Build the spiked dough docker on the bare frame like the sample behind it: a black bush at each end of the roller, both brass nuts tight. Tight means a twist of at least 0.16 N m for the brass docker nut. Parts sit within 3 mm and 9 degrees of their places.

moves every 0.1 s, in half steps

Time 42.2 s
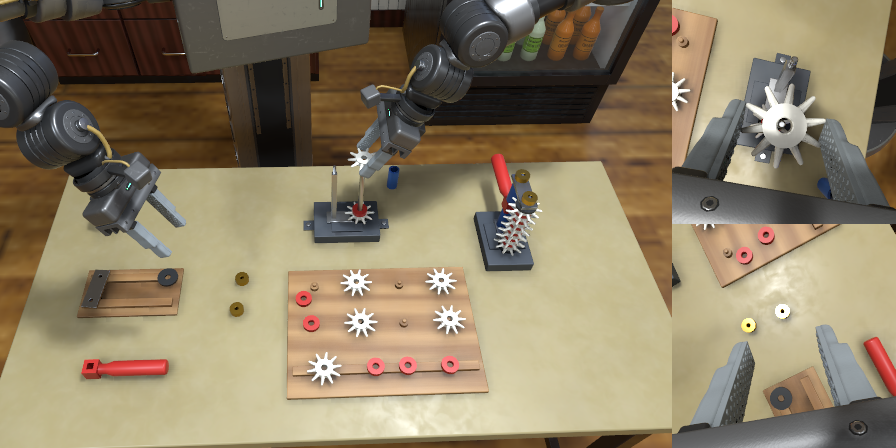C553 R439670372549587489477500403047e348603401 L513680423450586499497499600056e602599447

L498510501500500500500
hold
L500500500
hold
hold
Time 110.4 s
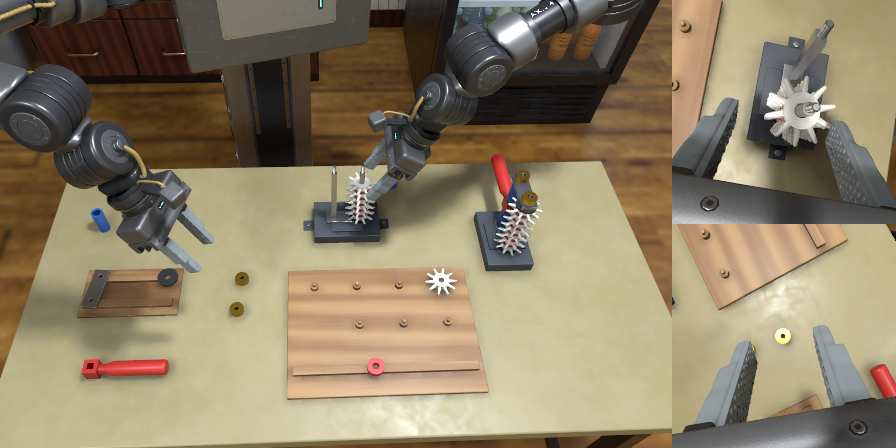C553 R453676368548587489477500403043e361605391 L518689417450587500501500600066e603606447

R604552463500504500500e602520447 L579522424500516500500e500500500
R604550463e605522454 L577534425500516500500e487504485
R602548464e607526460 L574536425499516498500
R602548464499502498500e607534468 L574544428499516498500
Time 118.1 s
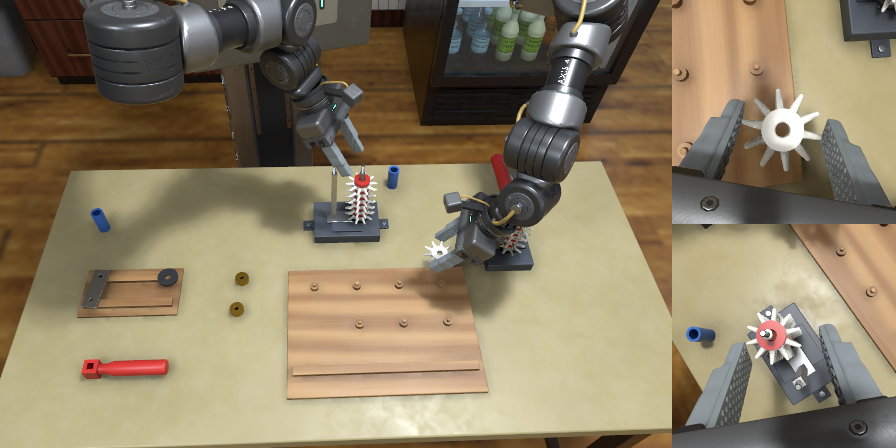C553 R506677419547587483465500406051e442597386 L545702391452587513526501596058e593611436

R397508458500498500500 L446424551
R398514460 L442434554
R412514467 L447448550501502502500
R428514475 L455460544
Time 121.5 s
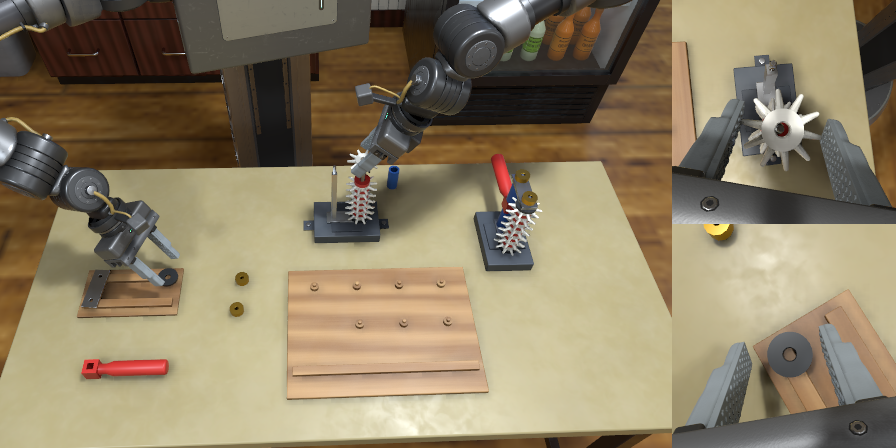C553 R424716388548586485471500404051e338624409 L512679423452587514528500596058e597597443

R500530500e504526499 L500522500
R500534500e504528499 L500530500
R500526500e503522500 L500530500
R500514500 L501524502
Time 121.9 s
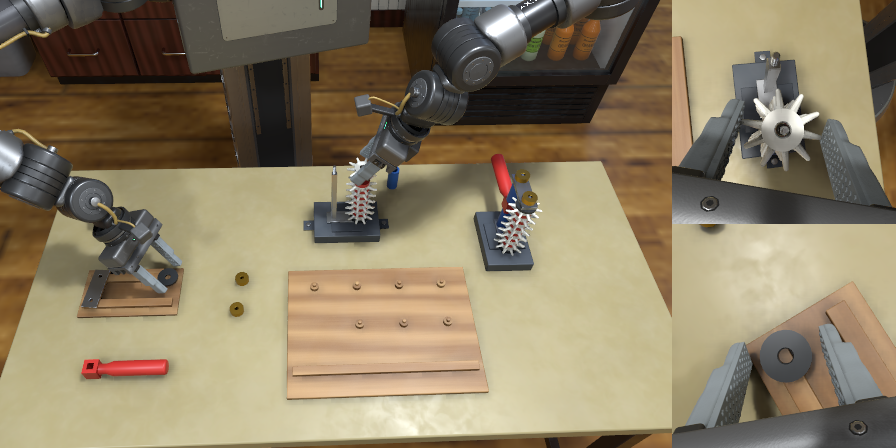C553 R424722388548587485471500404051e338628409 L512685423452587514528500596058e597601441

L501516502
hold
L500502500
hold
R500500500500500500460
R500500500500500500460
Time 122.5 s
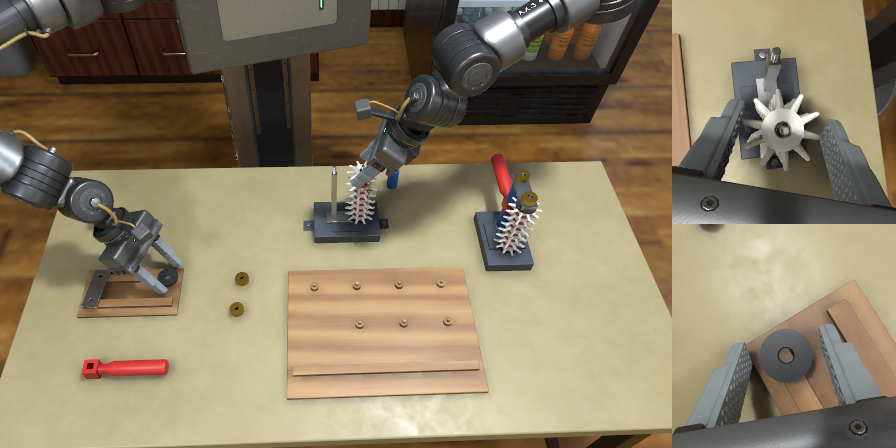C553 R424723388548587485471500404051e338629409 L512686423452587514528500596058e597602441

R500500500500500500460
R500500500500500500460
R500500500500500500490
R500500500500500500490
R500500500500500500490
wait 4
L500512500
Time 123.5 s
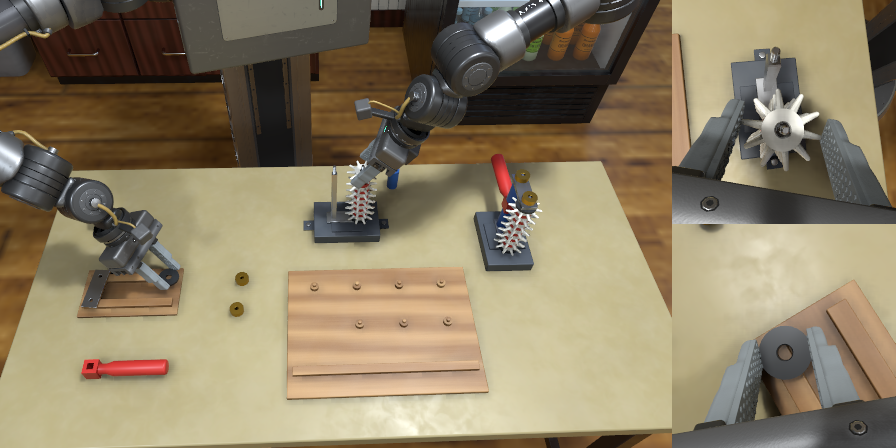C553 R424723388548587485471500404034e338629409 L512686423452587514528500596058e597602441

L500524500500500500514
L498520501500500500510
L500508500
hold
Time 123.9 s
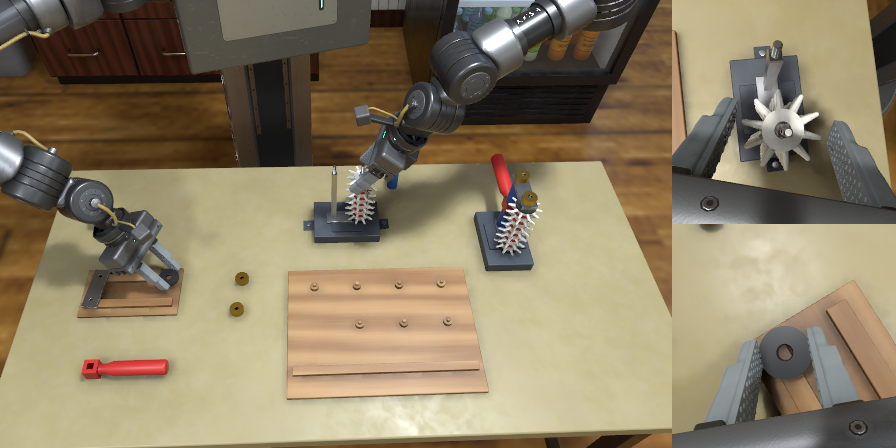C553 R424723388548587486471500404034e338629409 L512690423452587514528500596068e597605440

L501500502
hold
hold
hold
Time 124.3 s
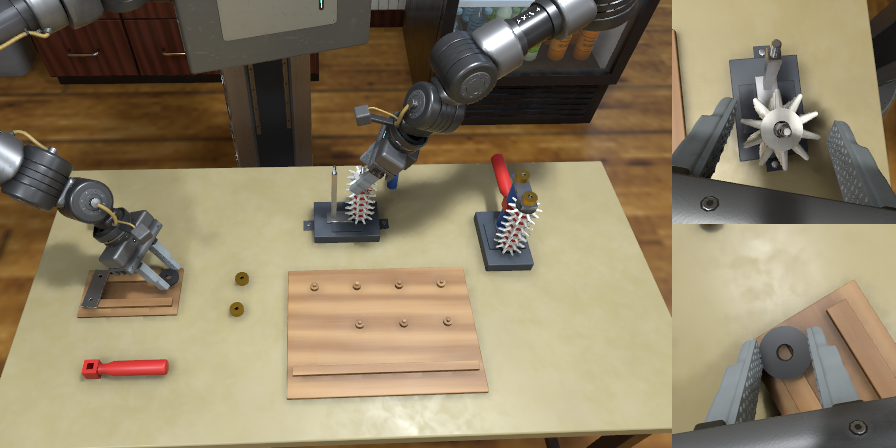C553 R424723388548587485471500404034e338629409 L512690423452587514528500596068e597605440

R501476502 L506478498500496500500
R504450502 L514458495500492500500
R521426509 L530452493500480500500
R542416517 L546462492500468500500
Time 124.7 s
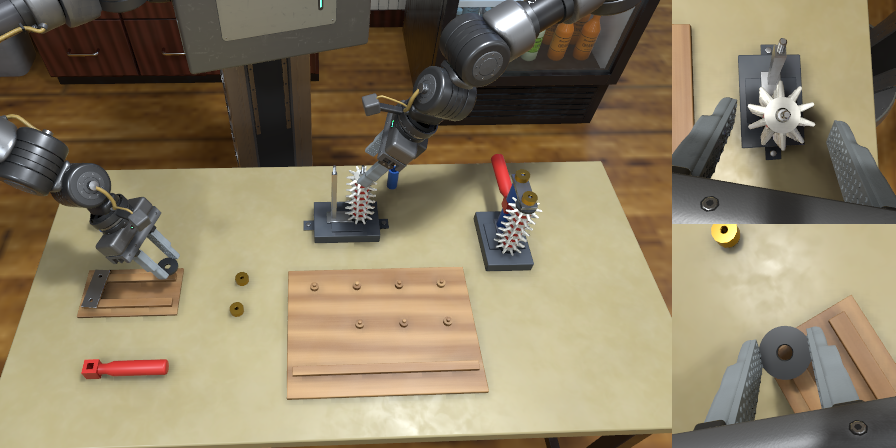C553 R426712389548586485471500404034e337625410 L516682422451587509518500598068e600601444

R565418525501502502500 L558470485500460500500
R580428529e565458436 L562476483500458500500e547488562
R590440534e591454420 L563480482500458500500e541490561
R594448536500502500500e608452418 L562482483500460500500e539494561
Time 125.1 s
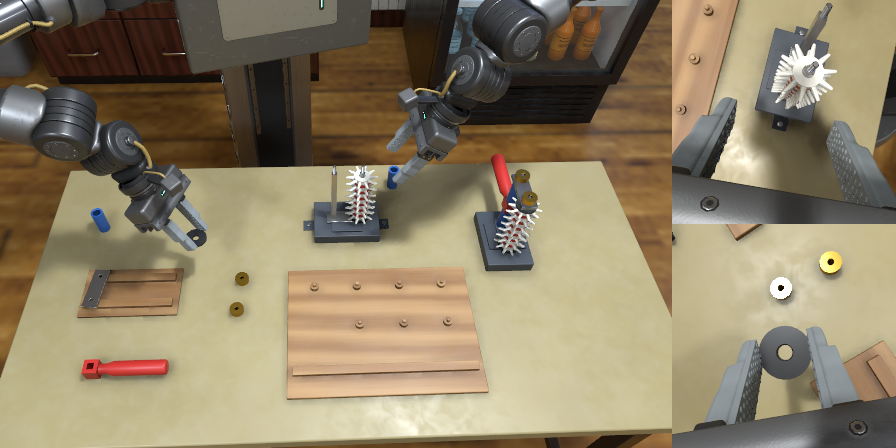C553 R442698395547587485469500405034e349617399 L528678419450587495489500599068e610599457

R597454539e629452420 L563484485500460500500e535498559
R600458539e650428427 L563486485500460500500
R592466535e672380448 L557488486500464500500
R577472529500502500500e676354478 L550488487500468500500
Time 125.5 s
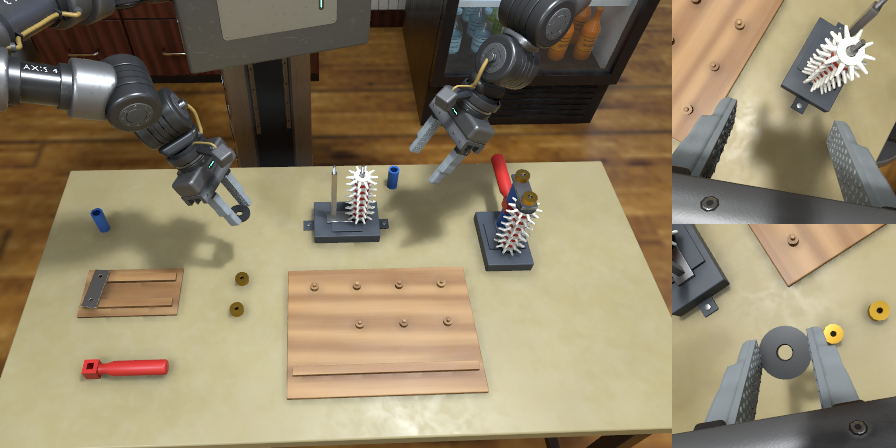C553 R461690402547587484468500405034e378601384 L540675416453587482464499593068e616598468

R569474527e659378499 L547490486499470498500
R578470533500502500500e644428505 L551488486499466498500
R590470536e643450514 L556486485500462500500
R600468539500502500500e649446529 L562486483500460500500
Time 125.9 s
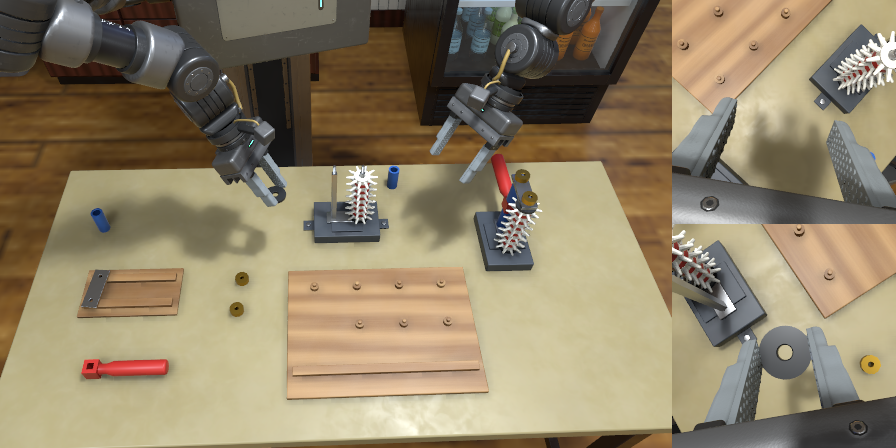C553 R478685408547587484467500406034e409583385 L551672412459587471442499581068e620599476

R602468540e643442545 L564486483500462500500
R603470542500502500500e630448555 L561488486500470500500
R602472540e614456559 L548488488499480498500
R600476539e602466560 L527492493499490498500
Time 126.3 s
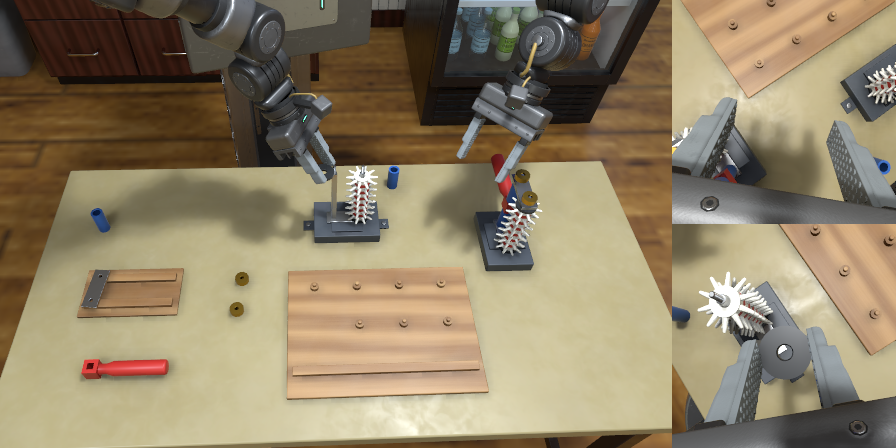C553 R499679416546587483466500406034e437572395 L562670410465586464428500569068e622599483

R596480537500502497500 L509496496
R582496532
R561510523
R532516514500500500500
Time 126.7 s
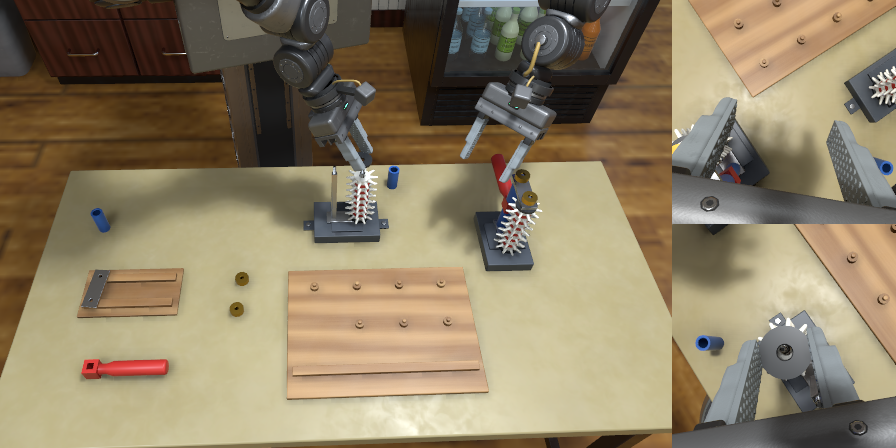C553 R515679422547587483465500406034e453571403 L563670409466586463427500568068e622599484

R510514503
hold
R497502500
hold
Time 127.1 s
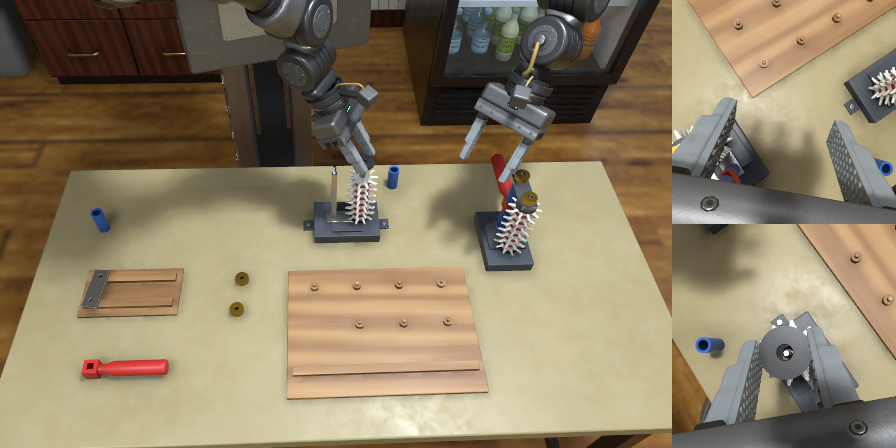C553 R515680422547587483465500406034e455572404 L562670409466587463427500568068e622599484

hold
R500502500
R500510500
R498520501
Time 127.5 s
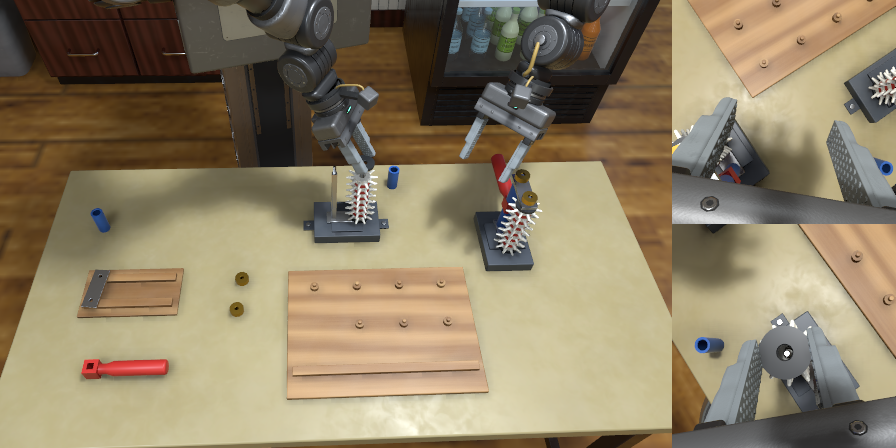C553 R515681422547587483465500406034e455573403 L563670409466586463427500568068e622599484

R498528501e510532486
R500530500e505544477
R502524499e503538480
R500516500e503524490
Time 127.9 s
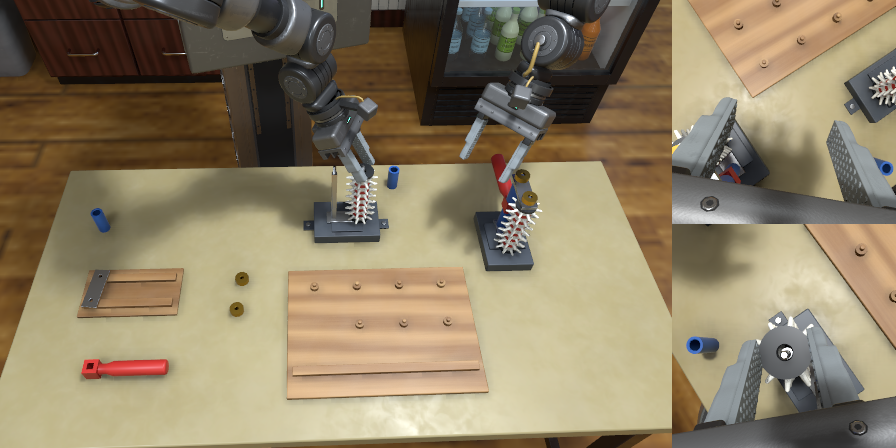C553 R515686422547587483465500406034e456580400 L563670409466587463427500568068e622599484

hold
hold
hold
hold
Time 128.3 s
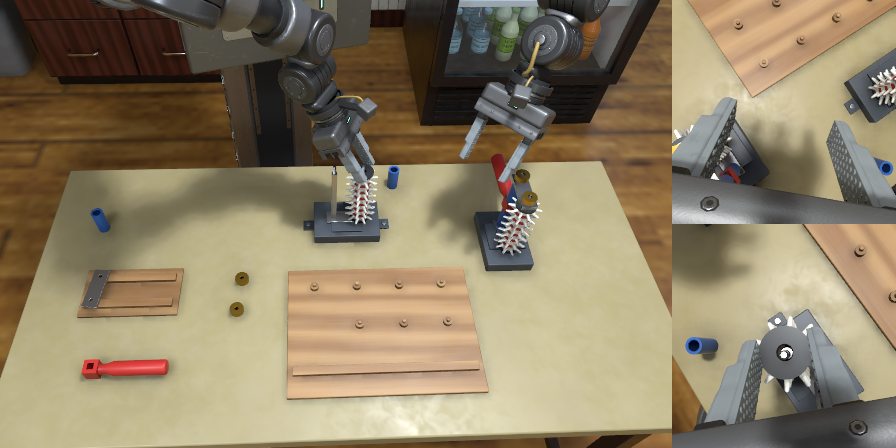C553 R515687422547587482465500406034e456581400 L563670409466586463427500568068e622599484

R498506501
R500504500 L500500500
hold
R501502502
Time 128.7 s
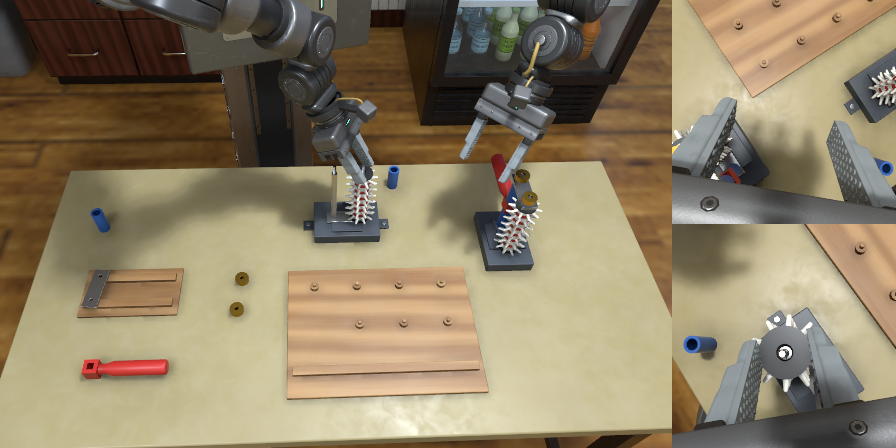C553 R515687422547587482465500406034e457581399 L563670409466586463427500568068e622599484

hold
R501504502
R500506500
R500506500501500502500
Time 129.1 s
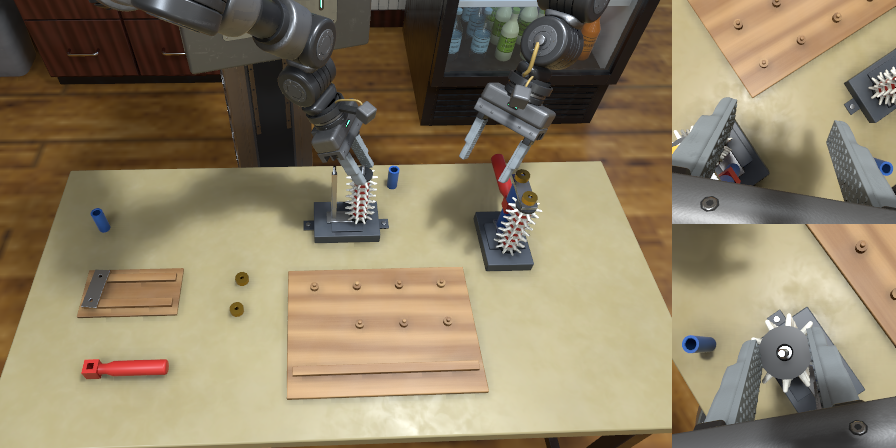C553 R515688422547587482465500406034e457582399 L563670409466587463427500568068e622599484

R500504500
R500506500
hold
R500508500
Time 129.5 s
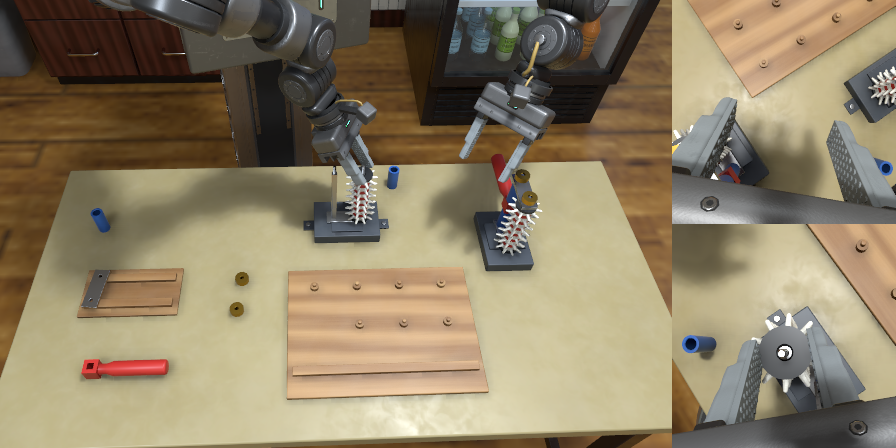C553 R515688422547587483465500406034e457583399 L562670409466586463427500568068e622599484

hold
R497506500501500502500
hold
R500504500501500502500
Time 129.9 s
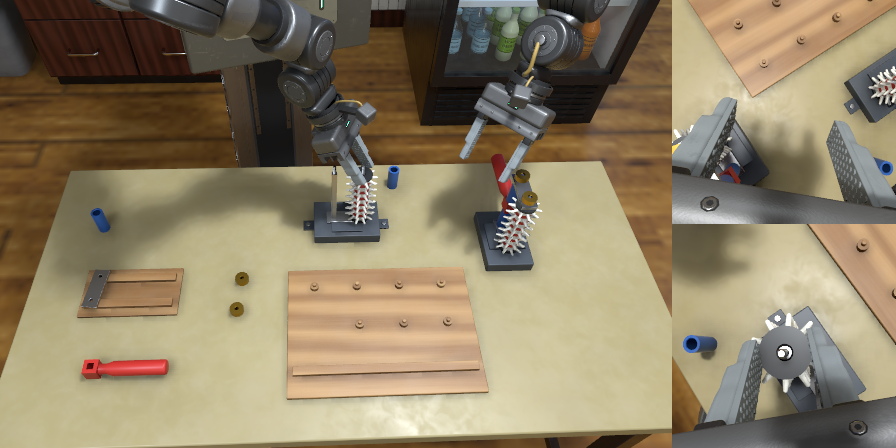C553 R515688422547587483465501406034e456583399 L563670409466586463427500568068e622599484

R500500500500500500500
hold
hold
hold
hold
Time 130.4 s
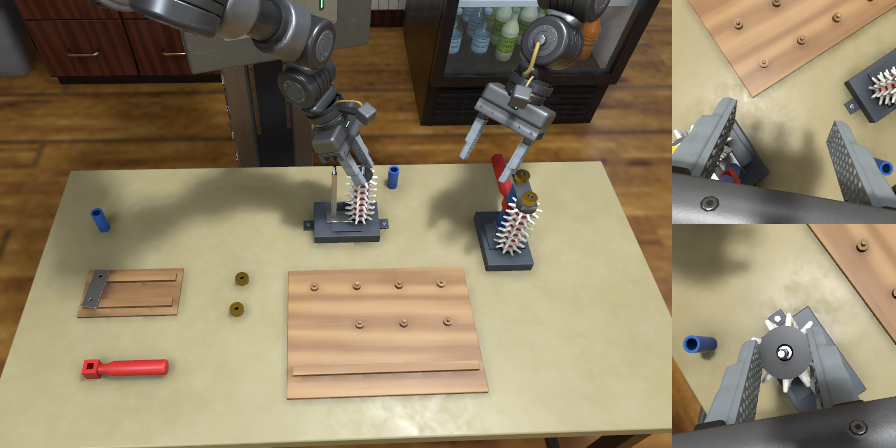C553 R515688422547587483465501406034e456583399 L563670409466586463427500568068e622599484

R500500500
R500498500497500500515
R499498498497500500513
hold
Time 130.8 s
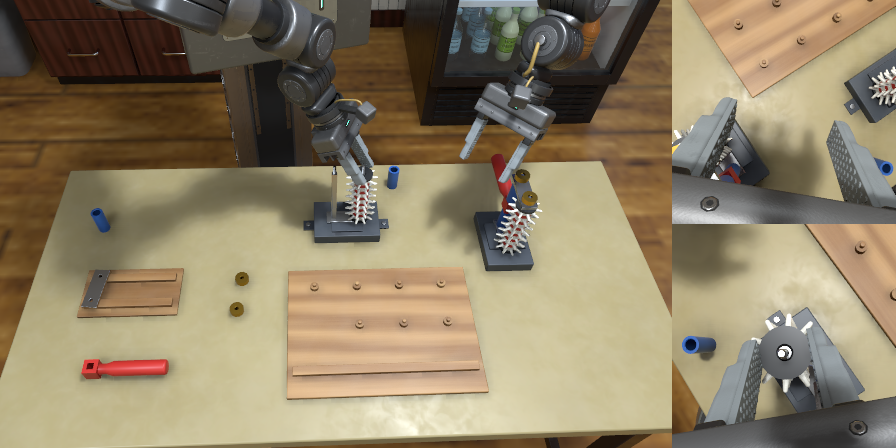C553 R515688422547586482465500406034e457582399 L563670409466586463427500568068e622599484

hold
R500500500
hold
hold
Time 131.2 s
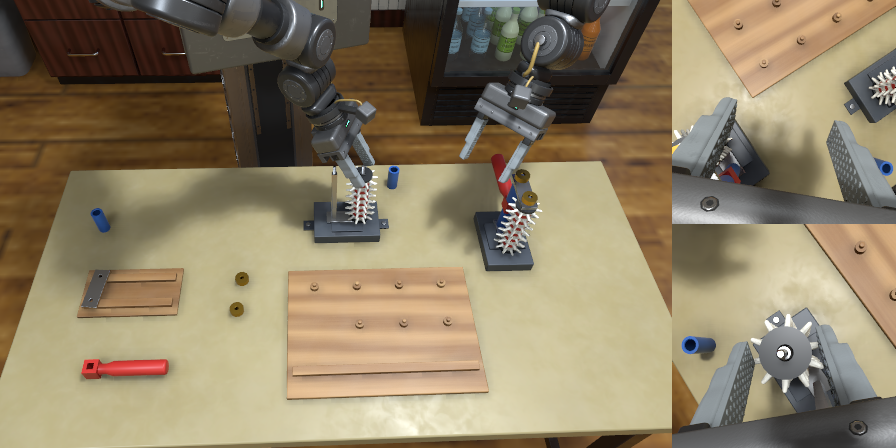C553 R515688422547586482465500406047e457582399 L563670409466586463427500568068e622599484

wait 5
R498500501
hold
hold
hold
R500476500
R495452496500498500489
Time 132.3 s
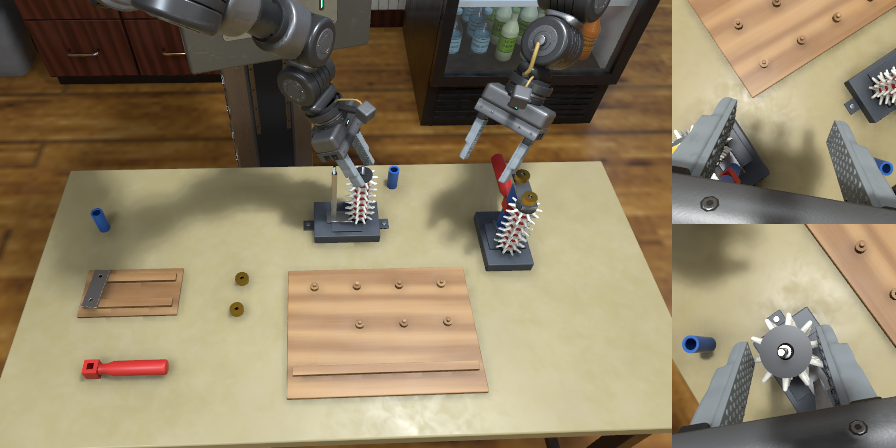C553 R514687422547587482465500406047e456581399 L563670409466587463427500568068e622599484

R471442487500494500500
R440450474500490500500
R415474460500484500500e381488450
R403498454500480500500e363518438
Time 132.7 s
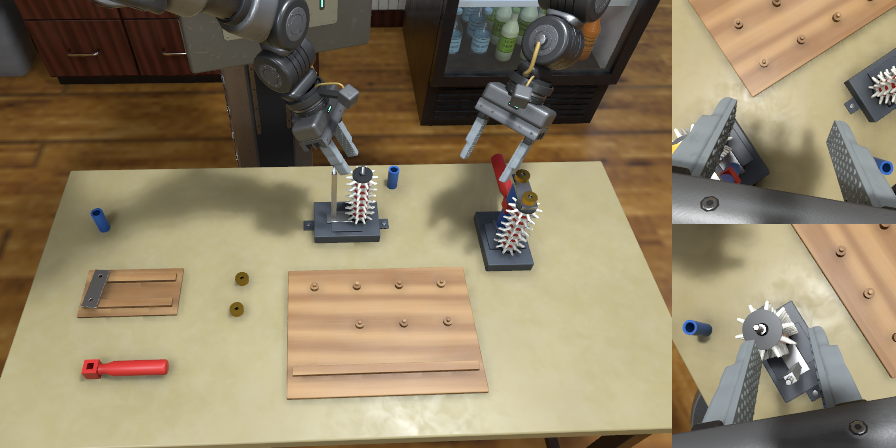C553 R505677418548586485471500404036e440574395 L563670409466586463427500568068e622599484

R396516451501478502500e346542436
R396522451501478502500e337554447
R396524454500478500500e331556463
R397524458500480500500e332556482
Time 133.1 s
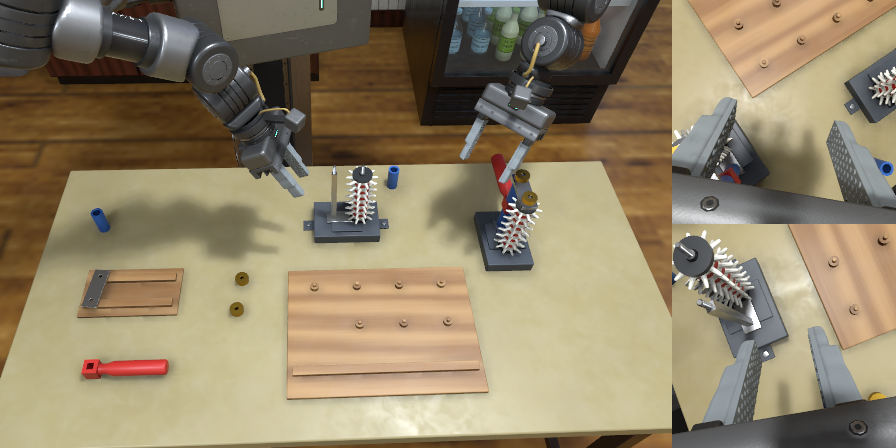C553 R484681408549587493486500401036e407584384 L563670409466586463427500568068e622599484

R394524462500480500500e332558499
R392526469500478500500e332564517
R390526478500478500500e338566532
R390526483500478500500e352562547
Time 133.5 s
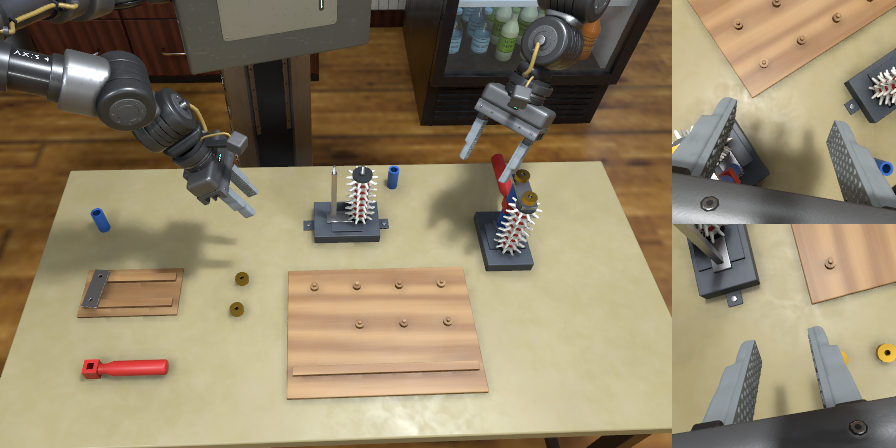C553 R462686402550586500501500400036e373597387 L563670409466586463427500568068e622599484

R388526491501484502500e363562559
R387528500501490502500
R389526510500494500500
R388526519e387552596
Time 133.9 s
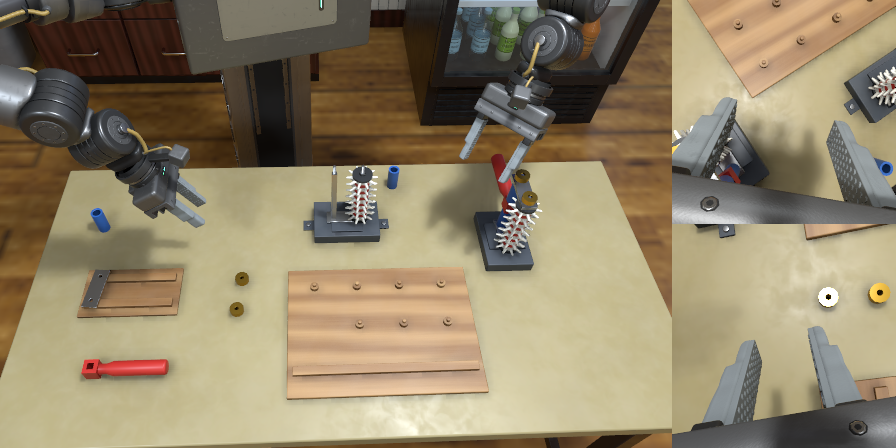C553 R439691402550586505509500400036e347608401 L563670409466586463427500568068e622599484

R388524526
R389524530
R392524535
R395526538
